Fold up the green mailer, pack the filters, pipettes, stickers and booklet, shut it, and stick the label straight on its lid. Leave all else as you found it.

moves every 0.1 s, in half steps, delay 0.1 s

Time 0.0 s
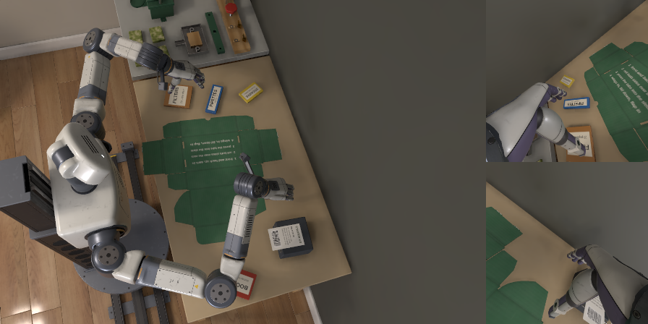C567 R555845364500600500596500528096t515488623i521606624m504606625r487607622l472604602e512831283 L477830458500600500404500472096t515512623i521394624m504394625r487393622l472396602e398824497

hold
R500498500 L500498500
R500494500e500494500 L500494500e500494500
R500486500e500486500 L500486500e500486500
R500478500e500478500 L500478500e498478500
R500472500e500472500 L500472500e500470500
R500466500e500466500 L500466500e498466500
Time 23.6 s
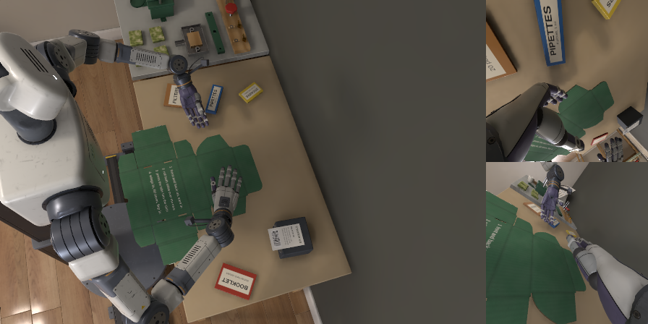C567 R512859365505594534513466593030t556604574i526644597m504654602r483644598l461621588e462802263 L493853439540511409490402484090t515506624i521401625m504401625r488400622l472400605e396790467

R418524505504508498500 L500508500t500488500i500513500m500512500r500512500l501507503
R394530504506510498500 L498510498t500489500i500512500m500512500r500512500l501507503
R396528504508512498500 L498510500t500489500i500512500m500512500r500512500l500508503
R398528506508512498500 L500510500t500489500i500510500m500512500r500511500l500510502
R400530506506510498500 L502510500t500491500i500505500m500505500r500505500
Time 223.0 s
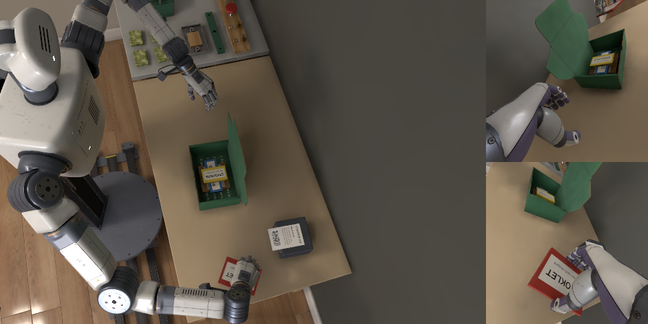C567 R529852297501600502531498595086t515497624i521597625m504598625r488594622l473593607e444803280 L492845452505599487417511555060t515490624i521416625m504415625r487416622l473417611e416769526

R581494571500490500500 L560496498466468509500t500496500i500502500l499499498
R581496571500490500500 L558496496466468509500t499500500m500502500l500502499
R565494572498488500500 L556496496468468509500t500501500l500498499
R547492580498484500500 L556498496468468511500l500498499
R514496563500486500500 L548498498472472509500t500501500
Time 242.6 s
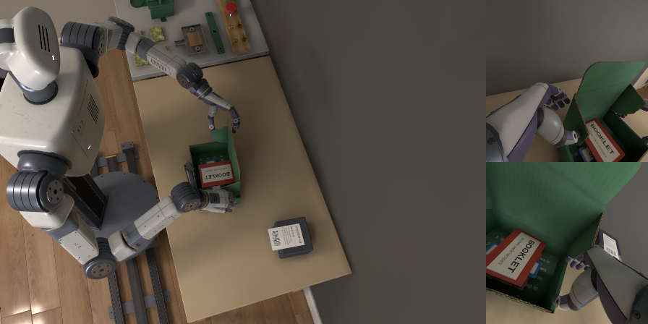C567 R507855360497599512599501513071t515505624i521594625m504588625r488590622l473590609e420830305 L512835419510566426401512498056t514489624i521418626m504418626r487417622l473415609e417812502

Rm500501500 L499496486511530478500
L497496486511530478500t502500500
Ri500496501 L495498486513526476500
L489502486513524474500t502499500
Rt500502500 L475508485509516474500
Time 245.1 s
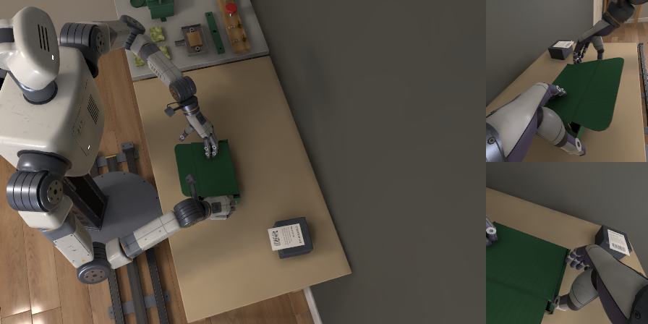C567 R508855359493594533599502514071t516504624i523592625m504588625r488590622l473590609e417830301 L487849407477592470415496553096t515512623i521393624m504381622r488383618l472398604e428812500

L489510428531526485500m501509503r500509503
L487510425529526479500m501510503
L487510425525526477500i500499500m501510502
Ri498498500 L489512428519528477500m501508501
L490516436507528478500m501505501
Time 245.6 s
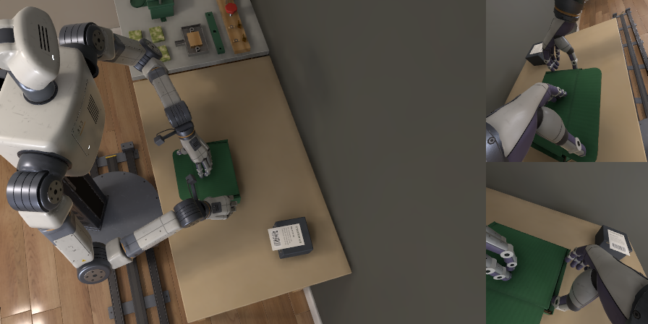C567 R508856359493594533599502514072t516503624i523592625m504589625r488590622l473590609e417830301 L484851391487599499427491568096t515512623i521395624m504391625r488392621l473398604e441821482

L494520446495528482500i500499500m501503501
Rt498502501 L495518462488522488500
L501512482m501500500
Lm500499500
Lm500498500
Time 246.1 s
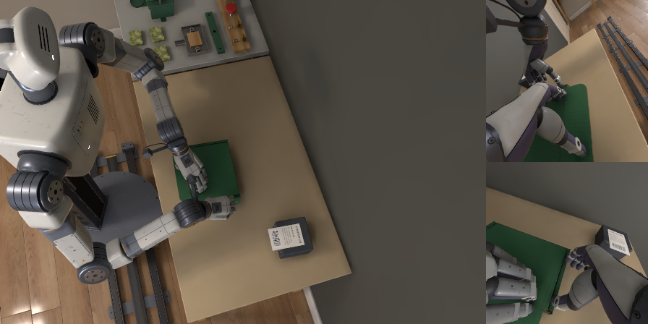C567 R508856359492594533599503514072t517504624i522592625m504589625r488590622l473590609e417830301 L482854379502600499441502581096t515513623i521394624m505397626r488393622l473398604e442823476

Lm500497500
R498522498498500504500
R508494494496494504500t498500500i499500501m500502500r500502500l500503499 Lt500498500m499498499
R522466493494484502500t498496500i499502501m500505500r500505500l500505498 Lm499498499
R538460499492470498500t499493500i499504500m500507500r500506500l500506497
R542476506488458496500r500505500 Lt500499501
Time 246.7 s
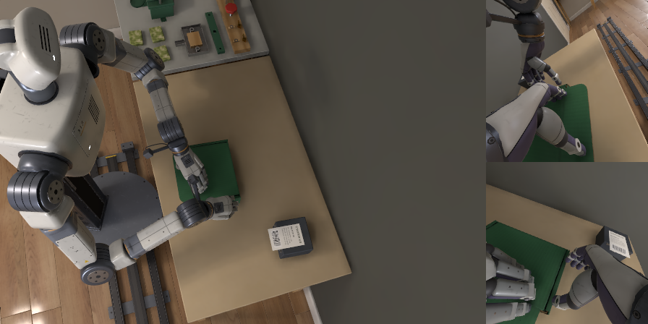C567 R510853358489594531598505519073t516503625i522593626m504591625r488592622l473593608e421828300 L482854379501600499441502581096t515512623i521394624m504394625r488393622l472398604e442823476

R542492512486454495500
R544496514486454495500i500501500 Lm500501500
R544496514486454493500 L500502500
R542496514488454494500
R535498517488454496500
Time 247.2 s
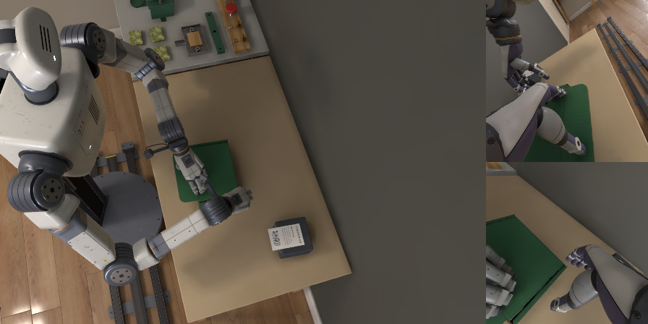C567 R520850360484598514583506556084t515497625i521596625m504596625r488597622l474594607e439819299 L482854379501600499441502581096t515512623i521394624m504394625r488393622l472398603e442823476

R527502525486452495500
R519506533486454493500 Lt500500499
R513508538488454494500
R508510542488454496500
R506512544486454495500 Lt500499501i500501500
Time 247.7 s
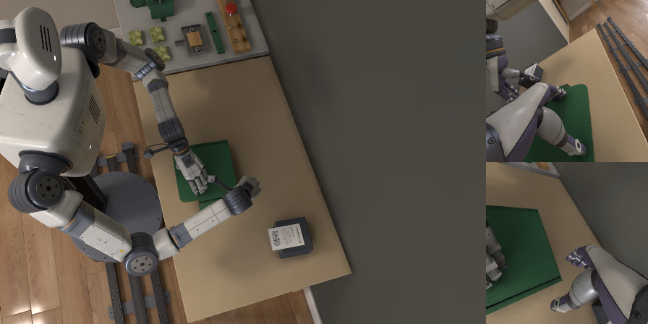C567 R528851367487599494549512586084t515497625i521596625m504596625r488597622l474594607e456810308 L482854379501600499441502581096t515512622i521394624m504394625r488393622l472398603e442823476

R504512544486454495500 Lt500494502i500503501m500501500
R504512544488454494500 Lt500490503i500505502m500502501
R500514546490458494500 Lt500490503m500503501
R492518546490466496500 Lt500496502i500502501m500502501
R482522541494480498500 Lt500501500i500499499
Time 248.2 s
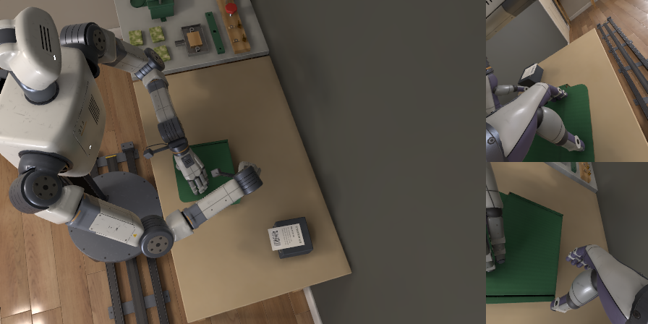C567 R529854377496598481516520597084t515497625i521596625m504596625r488597622l474594607e463805318 L482854379501600499441502581093t515505625i521399626m504395625r488393622l472398603e442823476

R479524535 Lt500503499i500497499m500499500
R483516519 Lt500504499i500497499
R494506508 Lt500504499i500497500
hold
Lt500502500
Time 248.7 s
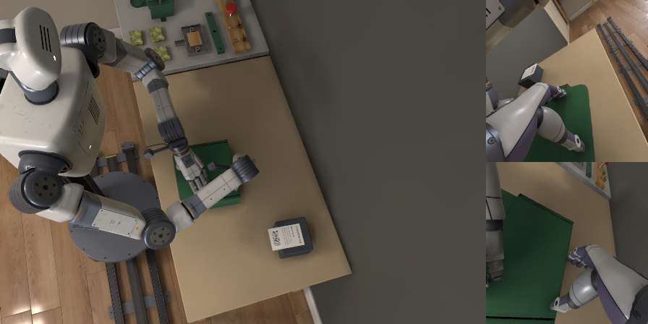C567 R525858384499597478507522597084t515497625i521596625m504596625r488597622l474594607e463806322 L482854379501600499441502581096t515508624i521396625m504395626r488393622l472398603e442823476

R500500500 Li500499500m500499500
L500506502492502496500t500502500
L500516506481500485500
R498500500 L502522510471500479500
L503526514467500475500t500501500i500499500
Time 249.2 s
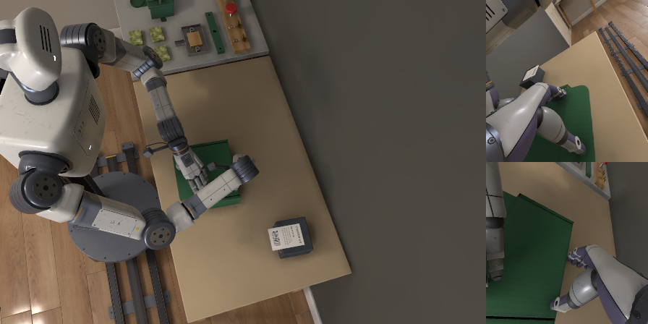C567 R525858384498598478507522597084t515497625i521596625m504596625r488597622l474594607e463807322 L483855379505600492442509581096t515511623i521395624m504394626r488393622l472397603e439823479

R498502500 L505530516467500475500
L501532516467500475500t499500500
R500502500 L499532514465500475500t498499500
L497532516465500473500
L503526518467500475500t495497501
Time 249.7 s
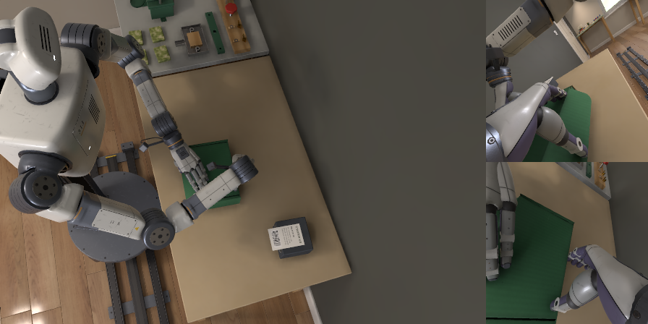C567 R525858384499598478507522597084t515497625i521596625m504596625r488597622l474594607e463807322 L483860381525590464447544573096t519515622i521396625m504394626r488393622l472397603e422822489

L511512518469500477500t494497501
R500500500498498502500 L517494519473500477500m500501500
R500498502496498502500 L519480517477500479500t491496501
R498498502494498502500 L519468515483500483500t490495501
R496498502494498500500i503499501 L518462511488502488500t490494502
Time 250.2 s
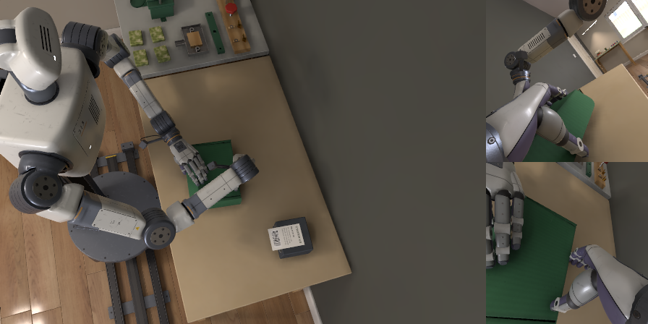C567 R525857384498597477508523597085t515497625i519597625m504596625r488597622l474594607e463806323 L485861384540572444457569558096t519516622i521396625m504394626r488393622l472397603e410823490

R496496504494498500500i504498501 L516460507494502494500
R496496504494498502500 L516458501500500498500t493494501
R496496502494498502500i504498501 L514460497508500504500
R498496502494500502500 L512462490518502511500
R498496502494500502500i503498500 L515464487525502517500t495496501
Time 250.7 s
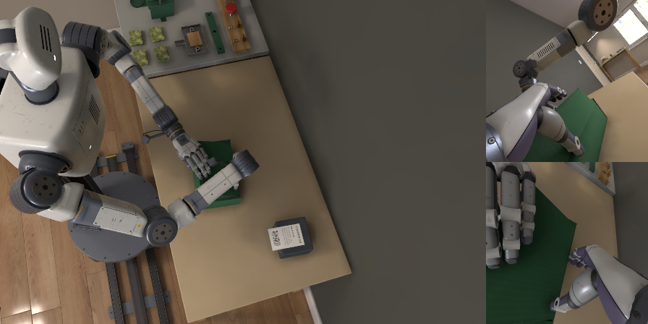C567 R525856384498596471508529596084t515497625i521597626m504596625r488597622l474594607e464805324 L489851385542569441459572556096t513511623i521396625m504394625r488393622l472397603e412821493

L516470487529500521500
R498500502500498500500 L524480493525500519500t496497501
Ri502500500 L534492499518502511500t496497501
R496502500i502501500 L532500503510502504500t496496501
L520502505i501503501
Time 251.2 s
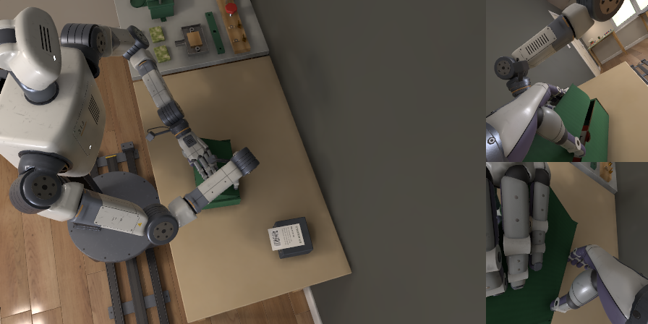C567 R525856385498595469508531595083t515497625i522595626m504596625r488597622l474594607e465804325 L493846383531584456450554568096t515513623i521392623m504394625r488393622l472396603e429817495

L508500502t495495501
Ri501500500 Li501503501
Li500503501
Ri501500500 L504502500506500502500
R498500502 L506508498514496509500t496495501
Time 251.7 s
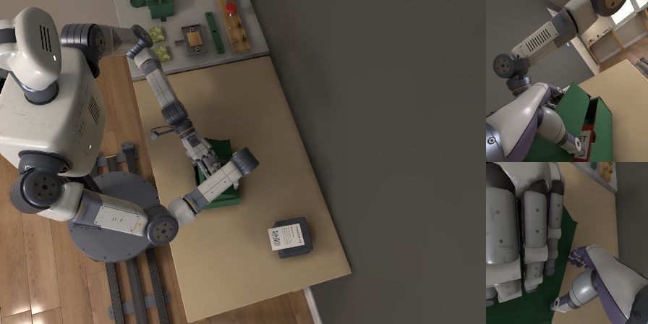C567 R525856384498595469508531595084t515497625i521596625m504596625r488597622l474594607e465804325 L495846384530585457450553569096t514513623i521394624m504394625r488393622l472396603e431816495

L508514494521492515500
L506516490527490519500i501503501
L502516490527492521500
L494518490527494523500
L486520489527494523500t497498501i501499500
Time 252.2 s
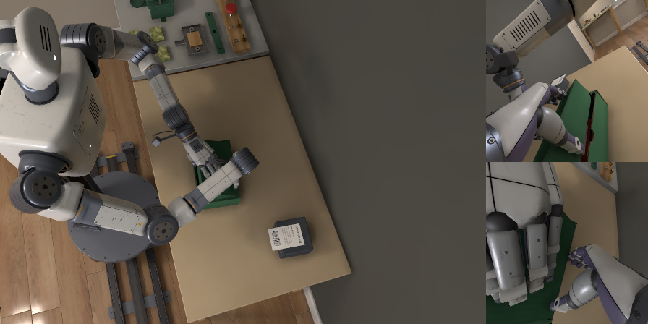C567 R525856385498595469508531595084t515497625i521597625m504596625r488597622l474594607e465804325 L496849383521594473440534572096t514510623i521397625m504394625r488393622l472396603e437818489

Ri501499500 L482522487529496523500
L480524487527498523500t498499500i500497499
Ri500499500 L480526487525500523500t502502500
Ri499500500 L480526489523502521500t503503499i500499499
L486518493515502515500t503503499
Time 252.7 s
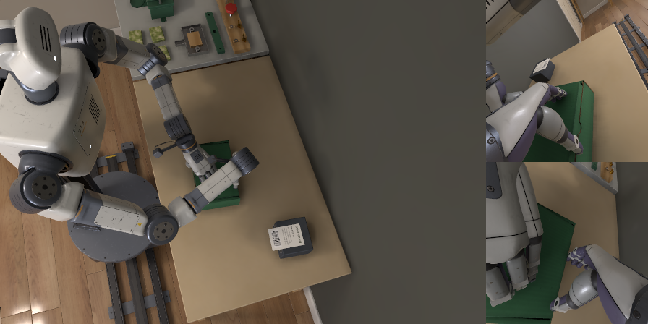C567 R525856385498595469507531595084t515497625i522596625m504596625r488597622l474594607e465804325 L491854381503600497433504574096t512509624i521395625m503393625r488393622l472396603e445821478

L494508498
L496510500504500504500m503502501
Lm503504501
Lm504504502
Lm504505502
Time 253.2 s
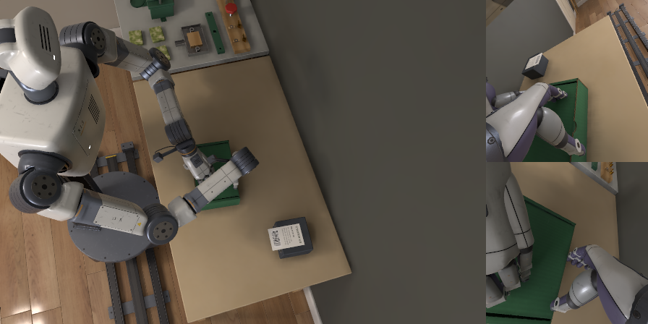C567 R525856385498595469507531595084t515497625i521596625m504596625r488597622l474594607e465804325 L489856381498600503433497574096t515512623i521399626m502391624r488393622l472396603e448821475

hold
Lm504505502
Lm504506502
Lm505506502
hold
Lm504506502
Lm503506502
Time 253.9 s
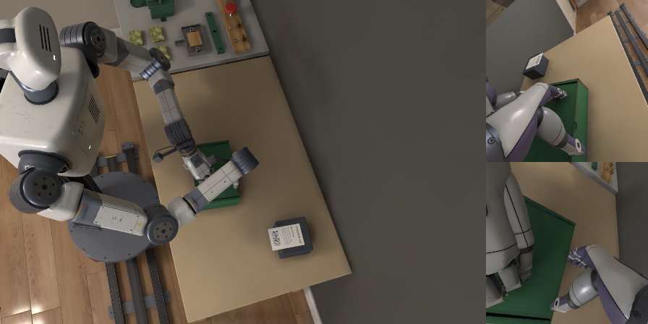C567 R525856385498595469507531595084t515497625i521596625m504596625r488597622l474594607e465804325 L489855381499600503433497574096t515512623i521399626m505393625r488393622l472396603e448821475

hold
Lm501505502
hold
hold
Lm500504502
hold
hold
Lm500504501
hold
hold
Lm500503501
hold
Lm500503501
hold
Lm499503501
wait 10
Lm500502501
hold
hold
hold
hold
hold
hold
hold
hold
Lm500502502
hold
hold
hold
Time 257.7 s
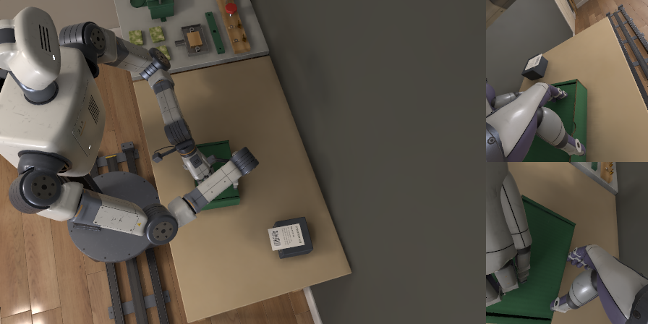C567 R525856385498595469507531595084t515497625i521596625m504596625r488597622l474594607e465804325 L489855380498600503433497575096t515512623i521398625m504394625r488393622l472396603e448821475

hold
Lm500502501
hold
hold
hold
Lm500502500
hold
hold
Lm500502501
hold
hold
hold
Lm500502502
hold
hold
hold
hold
hold
hold
hold
hold
hold
hold
hold
hold
hold
hold
hold
hold
hold
hold
Lm500502501
hold
hold
hold
hold
hold
hold
hold
hold
hold
hold
hold
hold
hold
hold
hold
hold
Lm500501500
hold
hold
hold
Lm500502502
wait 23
Lm499502502
hold
hold
hold
Lm500502501
hold
hold
hold
hold
Lm500501500
hold
hold
hold
hold
hold
hold
hold
hold
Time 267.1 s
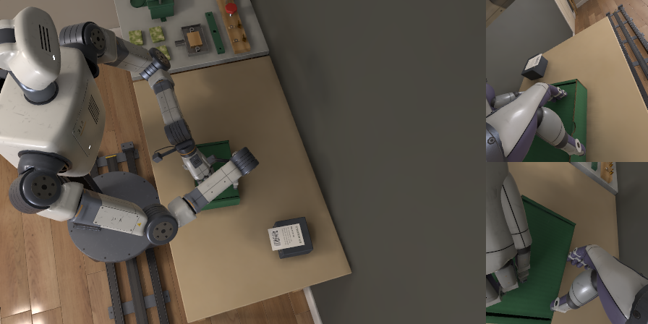C567 R525856385498595469507531595084t515497625i521596625m504596625r488597622l474594607e465804325 L489855380498600503434497575096t515512623i521396625m504394625r488393622l472396603e448821475

hold
hold
Lm500502502
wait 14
Lm501502500
hold
hold
Lm500502501
hold
hold
Lm500502502
hold
hold
hold
hold
hold
hold
hold
hold
hold
hold
hold
hold
Lm499502501
hold
hold
hold
hold
hold
hold
hold
Lm500502501
hold
hold
hold
hold
hold
hold
hold
hold
Lm501502502
hold
hold
hold
Lm500502501
hold
hold
hold
hold
hold
Lm500502500
hold
hold
Lm500502501
hold
hold
hold
hold
Lm500502502
hold
hold
hold
hold
hold
hold
hold
hold
Lm499502501
hold
hold
Lm500502501
hold
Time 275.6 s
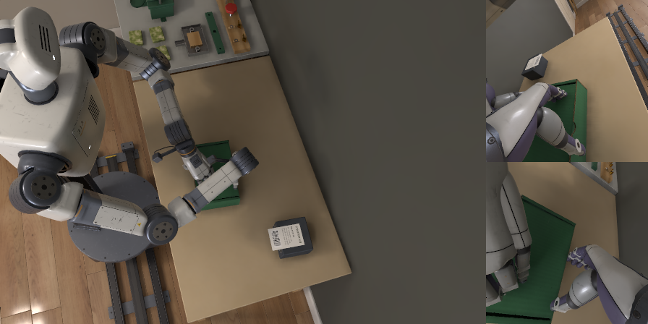C567 R525856385498595469507531595084t515497625i521596625m504596625r488597622l474594607e465804325 L489855380498600503434497575096t515512623i521396625m504394625r488393622l472396603e448821475

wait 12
R510466498t500501500i500497500m500498500r500499500l499497501 L502480504t500496502i500502501m500504501r500503500l500502501
R520436495504504496500t500511500i500487500m500488500r500489500l499487502 L504450510502502504500t500482501i500512500m500512500r500512500l500510505
R521440475514514489500l499487501 L515440533500508502500t500483501i500511500r500512500l500510505
R512466452523522481500t500510500i500488500m500488500r500490499l499490500 L520460561500514500500t500488500i500510499m500510499r500512500l500511504
R506484440527526477500t500509500i500488500m500488500r500489499l500491499 L525480579498518500500t500488500i500511500m500512500r500512500l500511502
